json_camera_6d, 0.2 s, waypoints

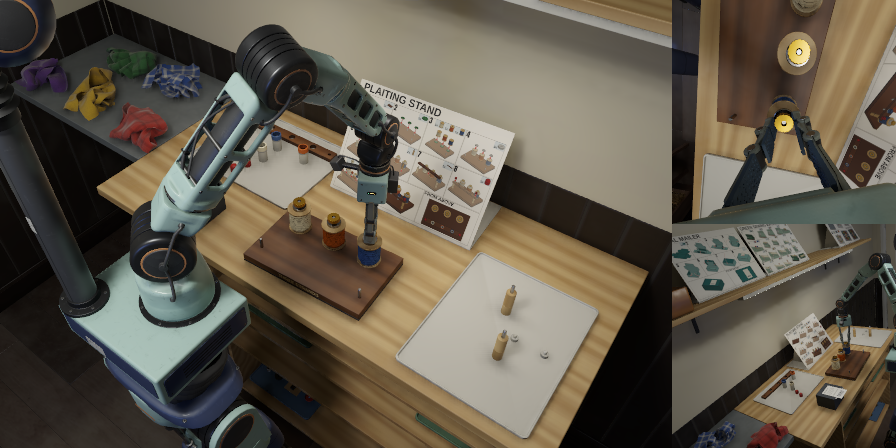R 78 12 1364, 0 70 71, 13 -70 70, 28. Base. Camera 1103, -1 -71 -71
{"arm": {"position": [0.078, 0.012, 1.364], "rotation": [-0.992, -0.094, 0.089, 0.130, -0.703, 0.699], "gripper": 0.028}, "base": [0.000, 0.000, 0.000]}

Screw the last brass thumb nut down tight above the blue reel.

{"arm": {"position": [0.078, 0.011, 1.364], "rotation": [-0.488, -0.616, 0.618, 0.873, -0.346, 0.345], "gripper": 0.025}, "base": [0.000, 0.000, 0.000]}
